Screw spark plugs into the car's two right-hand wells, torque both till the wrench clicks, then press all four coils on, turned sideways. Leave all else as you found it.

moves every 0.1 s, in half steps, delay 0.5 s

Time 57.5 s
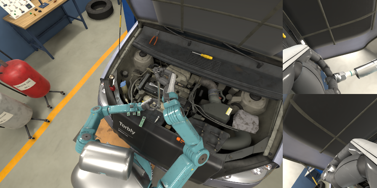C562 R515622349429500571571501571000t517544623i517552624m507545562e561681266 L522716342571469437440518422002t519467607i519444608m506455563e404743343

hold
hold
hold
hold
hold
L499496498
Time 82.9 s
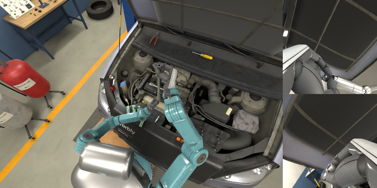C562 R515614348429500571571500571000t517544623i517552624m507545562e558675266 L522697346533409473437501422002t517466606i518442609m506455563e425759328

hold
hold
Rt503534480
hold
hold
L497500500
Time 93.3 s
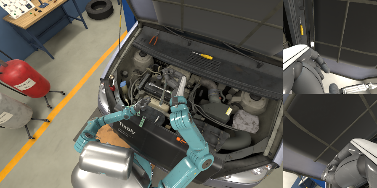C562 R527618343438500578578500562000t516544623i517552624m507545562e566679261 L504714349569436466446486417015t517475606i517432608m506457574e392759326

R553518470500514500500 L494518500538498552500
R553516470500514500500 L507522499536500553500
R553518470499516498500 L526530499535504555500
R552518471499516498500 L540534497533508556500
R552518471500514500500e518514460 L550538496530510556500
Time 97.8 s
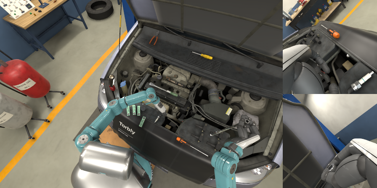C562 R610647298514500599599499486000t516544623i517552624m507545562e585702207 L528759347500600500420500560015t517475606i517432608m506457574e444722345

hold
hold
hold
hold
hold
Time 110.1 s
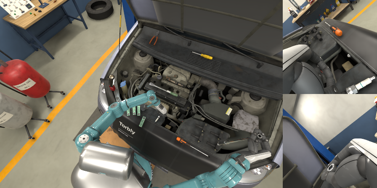C562 R620650284530500595595500470000t516544623i517552624m507545562e581722231 L531767345501600492416505554000t517461606i519449607m507457569e445727343

L492508509506510500500t500512500i498485500
L492512509508510501500i499492500m500499503
L494514508507510502500m500499502
L494518505506508500500
L497520503i500501500
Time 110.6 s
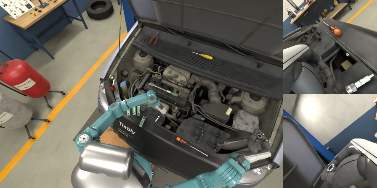C562 R620650284530500595595500470000t516544623i517552624m507545562e581722231 L530767346501600494417504556000t517463606i519445607m506457570e445727343

L498524501
L500526500
L500526500
L500524500
L500522500
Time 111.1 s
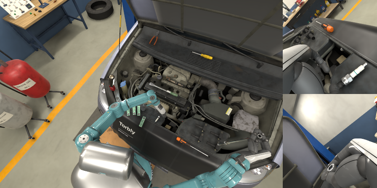C562 R620650284530500595595500470000t516544623i517552624m507545562e581722231 L528771348500600500422500563016t517475606i517431608m506457574e446727342

L500518500
L500512500
hold
L500502500
hold
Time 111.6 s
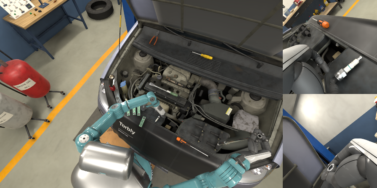C562 R620650284530500595595500470000t516544623i517552624m507545562e581722231 L528777349500600500423500563016t517475606i517432608m506457574e446730341

hold
hold
hold
L500502500
L500504500
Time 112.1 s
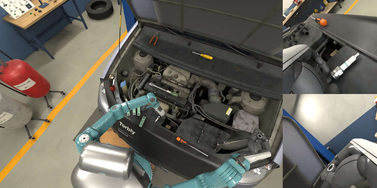C562 R619650284530500595595500470000t516544623i517552624m507545562e581722231 L528780348500600500423500563016t517475606i517432608m506457574e446731340

L499504498
hold
L498504501
hold
L500504500
hold
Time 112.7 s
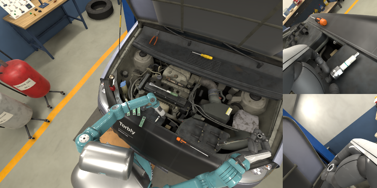C562 R620650284530500595595500470000t516544623i517552624m507545562e581722231 L528781348500600500423500563016t517475606i517432608m506457574e446731340

hold
hold
hold
hold
L500502500
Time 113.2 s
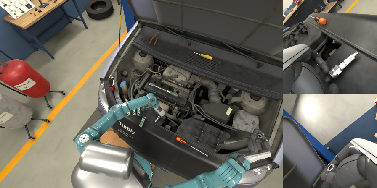C562 R620650284530500595595500470000t516544623i517552624m507545562e581722231 L528782349500600500422500563016t517475606i517432608m506457574e446731340

L500504500
hold
L499502498
hold
hold
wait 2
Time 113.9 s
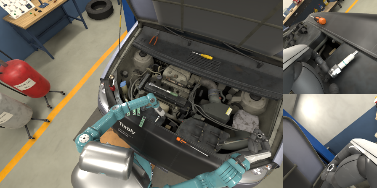C562 R620650284530500595595500470000t516544623i517552624m507545562e581722231 L528782348500600500423500563016t517475606i517432608m506457574e446732340

L500502500
L503502497
L503502497i499499501
Lt500499500
hold
Li499498501
hold
Lt500495500i500504501
hold
Li500505500
Lt500498500i500505500
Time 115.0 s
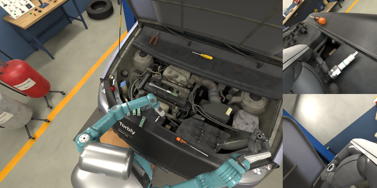C562 R619650284530500595595500470000t516544623i517552624m507545562e581722231 L529782348500600500422500563015t517474606i517432607m506457574e447732339

Lt500498500i500505500
Lt500498500i500504501
L500502500t500497500i500504501
Lt500497500i500505500
Lt500501499i500501499
Lt501498498i501503498m500500499
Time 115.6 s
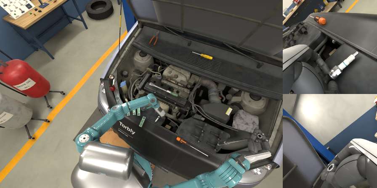C562 R619650284530500595595500470000t516544623i517552624m507545562e581722231 L529782348500600500422500563007t517469606i518438607m506457574e447732339

Lt501495497i501505497m500500497
Lt501493497
Li501506498m500500497
Lt500494498m500500497
Lm500500497
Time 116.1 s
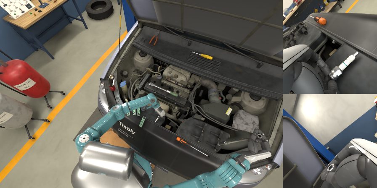C562 R620650283530500595595500470000t516544623i517552624m507545562e581722231 L529782348500600500422500563004t517468606i518442607m506457574e447732339

Li501506498m500500497
hold
L500496500t501494497m500500497
L500488500
L500480500m500500497
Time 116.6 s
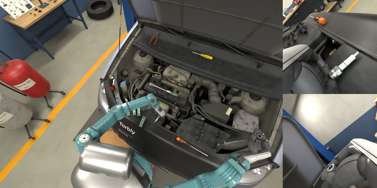C562 R620650283530500595595500470000t516544623i517552624m507545562e581722231 L529782348500600500422500563001t518466606i519443607m507456569e447732339

L500478500
L500478500
L500478500m500499499
L500478500
L499480498
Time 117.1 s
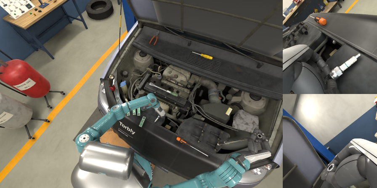C562 R620650284530500595595500470000t516544623i517552624m507545562e581722231 L529781348500600500423500563001t518466606i519443608m507456565e447731339

L499484498
hold
hold
hold
L500498500
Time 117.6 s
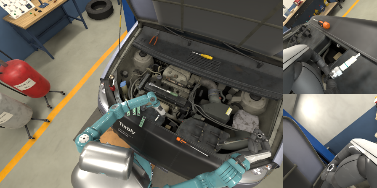C562 R620650284530500595595500470000t516544623i517552624m507545562e581722231 L529775348500600500422500563002t518466606i519443608m507455563e446730341

hold
hold
L500500500
R500500497 L500492500
R503500492500502500500 L500478500
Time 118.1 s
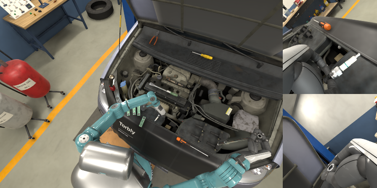C562 R620650284530500595595500470000t516544623i517552624m507545562e581722231 L529774348500600500423500563002t518466606i519443608m507455563e446729341

R508502485500506500500 L500456500
R513504475500508500500 L500434500
R516504470500508500500 L502418499498498501500
R519506467500510500500 L503410497496498501500
R519506467500512500500 L511416491492492499500
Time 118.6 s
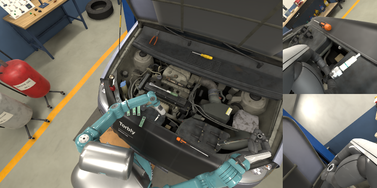C562 R620650283530500595595500470000t516544623i517552624m507545562e581722231 L529773348500600500423500563002t518466606i519443608m507455563e446729341

R519506467500512500500 L521430484483482499500
R519506467500512500500 L531444478475474498500
R521506466498510501500 L540452473469468498500e514486495
R521506466498510501500 L543458470466466498500
R519506467500512500500 L543458467465464496500
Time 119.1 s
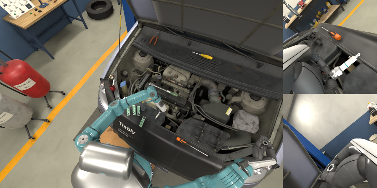C562 R624652276537500593593500463000t516544623i517552624m507545562e581724228 L530754348500600498422501562002t518466606i519443608m507455563e447721344

R519506467500512500500 L543460467465462496500
R519506467500512500500 L543462467465462496500
R521506466500512500500e499506477 L543462467465464496500
R519506467500512500500 L542462466465464496500
R518506466500510500500 L543460465465464499500
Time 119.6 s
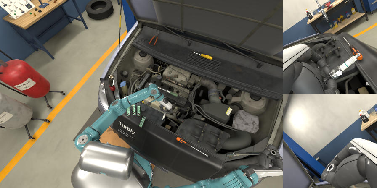C562 R630654267546500589589500454000t516544623i517552624m507545562e581726223 L539740340505596474408515537002t518466606i519443608m507455563e451716343

R519506467500510500500 L542462466465464499500
R519506467500512500500 L543462465465462496500
R519506467500512500500 L541462464465462496500
R519506467500512500500 L541462464465462496500
R521506466500512500500 L542462463465464496500
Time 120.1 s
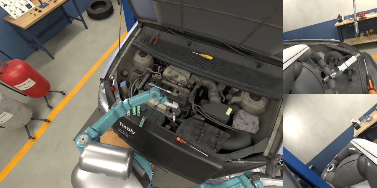C562 R636656258556500583583500444000t516544623i517552624m507545562e581727219 L551729330521583449403523498002t518466606i519443608m507455563e453719341

R519508467500510500500 L542464463465464496500e513496491
R518506469500510500500 L539464466466464498500e511480498
R514504474500508500500 L532470470472470498500e510476499
R511502482498506501500 L523478477480480499500e510482496
R506502489498504501500 L514488488489488499500e507490496
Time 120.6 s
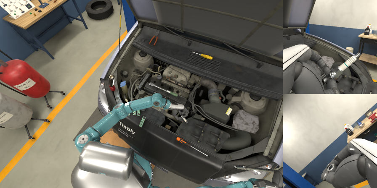C562 R641657249564500577577500436000t516544623i517552624m507545562e580729216 L564718321542564436411519459002t518466606i519443608m507455563e455722338

L506494498494494500500e504494499
L500498500
hold
hold
hold
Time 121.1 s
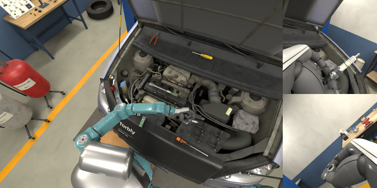C562 R646659242569500572572500431000t516544623i517552624m507545562e580730213 L573710313560547435424507436002t518466606i519443608m507455563e458718336

hold
hold
hold
hold
B500500504
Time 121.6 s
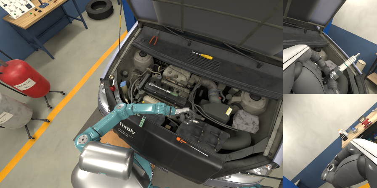C562 R646659242569500572572500431000t516544623i517552624m507545562e580730213 L573709313561546435425506434002t518466606i519443608m507455563e459717336

B500500512
R498498501 B500501522
B501501531
B501501540
B501501549
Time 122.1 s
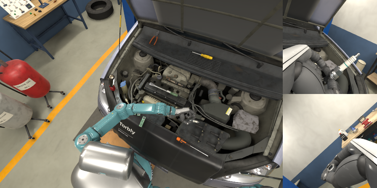C562 R646659242569500572572500431000t516544623i517552624m507545562e580730213 L573709313561546435425506434002t518466606i519443608m507455563e459718336

B501501557
B501501563
B501502568
B501502573
B501502577
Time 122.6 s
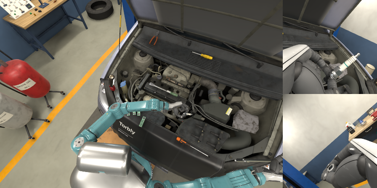C562 R644659265561500579579500439000t516544623i517552624m507545562e581730225 L564709327568546443433506426002t518466606i519443608m507455563e449717337

B501502579
B501502580
B501501580
B502501578
B502502575
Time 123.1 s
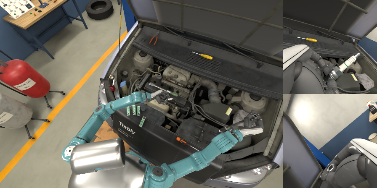C562 R629659314539500592592500461000t516544623i517552624m507545562e579730258 L536709353580546462454506411002t518466606i519443608m507455563e423718334

B501502571
B501502567
B501501561
B501501553
B501501545
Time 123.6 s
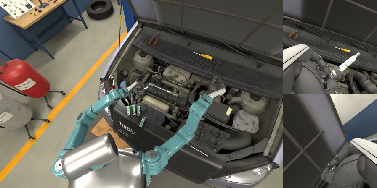C562 R597659364509500600600500491000t516544623i517552624m507545562e565730297 L496709374588546487482506402002t518466606i519443608m507455563e394718323

B500501536
B500501527
B500500518
Lt502494497i501507496 B500500509
hold
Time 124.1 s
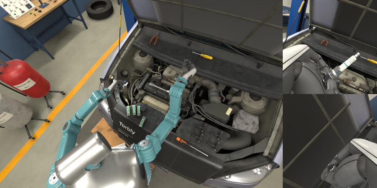C562 R562659396486500599599500514000t516544623i517552624m507545562e546730324 L461709382588546508506506400002t518466606i519443608m507455563e374718307

hold
hold
hold
hold
hold
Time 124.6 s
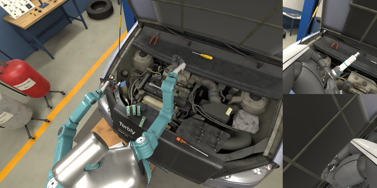C562 R549659404479500598598500521000t516544623i517552624m507545562e537730332 L450709382587546515513506401002t518466606i519443607m507455563e367718300

hold
hold
hold
hold
hold
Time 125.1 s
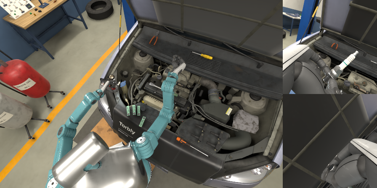C562 R549659403479500598598500521000t516544623i517552624m507545562e537730332 L450709382587546515513506401002t519466606i519443607m507455563e367718300

hold
Rt506533481
R500500500
R510508505
R522518513497502500500
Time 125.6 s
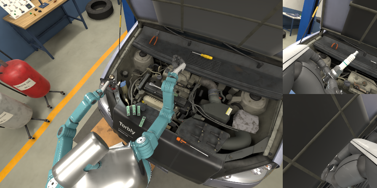C562 R549659403479500598598500521000t516544623i517552624m507545562e537730332 L450709382587546515513506401002t519466606i519443607m507455563e367717300

R542536527497506500500
R560550535496508498500
R569562543494510500500
R574564545494510500500e507518483
R569572543494510500500e507518483
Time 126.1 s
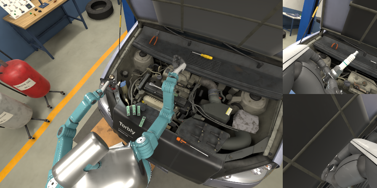C562 R551661404479500598598500521000t516544623i517552624m507545562e537731332 L450709382587546515513506401002t519466606i519443607m507455563e367717300

R564576537496510498500 Lt500494497i501506497
R548584530496508498500
R533586522496506498500t507533481
R519570513
R508548506497502500500
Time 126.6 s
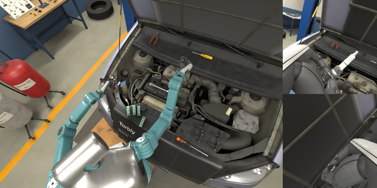C562 R567676415486505599599501514000t516544623i517552624m507545562e537736329 L450709382587546515513506401002t519466606i519443607m507455563e367717300

R503524500
hold
hold
R500498500
hold
